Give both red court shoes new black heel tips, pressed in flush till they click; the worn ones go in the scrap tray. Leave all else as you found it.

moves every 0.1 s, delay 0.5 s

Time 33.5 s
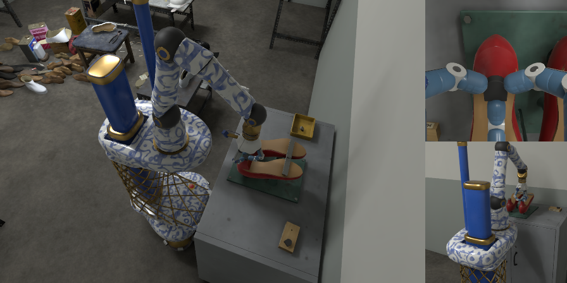C554 R539715387501600500576500565019t500482630i514509631m485509630e475610415

Rt500513492i482490485m517490486
Rt500514491i480488483m519489484
hold
Rt500511493i485491488m515491488
Rt500504498i494497497m506497497
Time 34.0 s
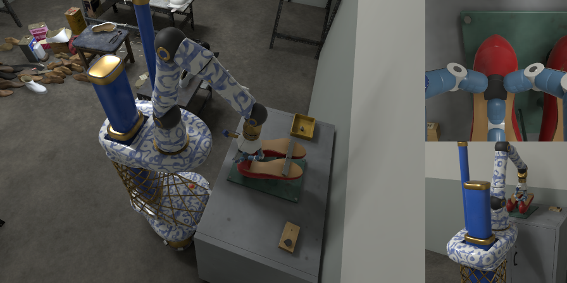C554 R539714387500600500576500564018t500483631i514508632m485509631e475610415

Rt500499500i501500500m499500500
Rt500498500i501501500m499501500
Rt500498500i502501500m498501500
Rt500497499i502501499
Rt500498500m498501500
hold
R500498500t500498500i503501500m498501499
R500490500t500496501i505502501m496502500
R501481502
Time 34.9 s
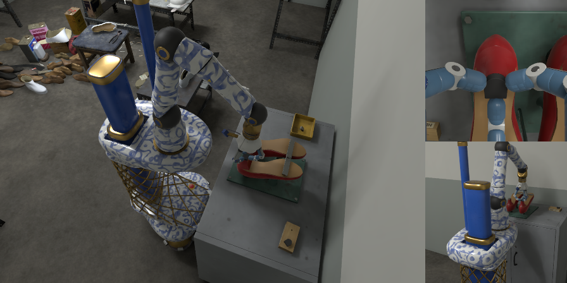C554 R539714387500600500576500564021t500481632i515510633m484510632e474610415

R505479513
R510483525
R514492535
R516499539
R515502538
